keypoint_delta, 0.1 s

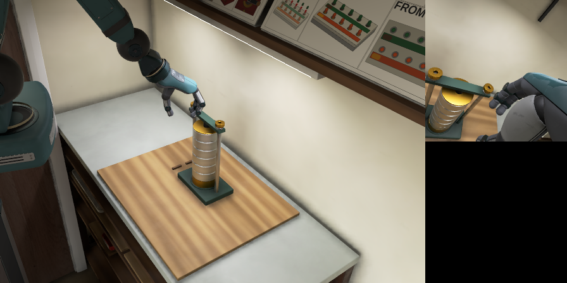R -63 581 969, -2 99 12, 99 1 12, 44, tips 15 17 124, 24 77 125, 6 77 125. Base. Camera 928, 2 57 82, 100 -3 0

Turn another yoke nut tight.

done
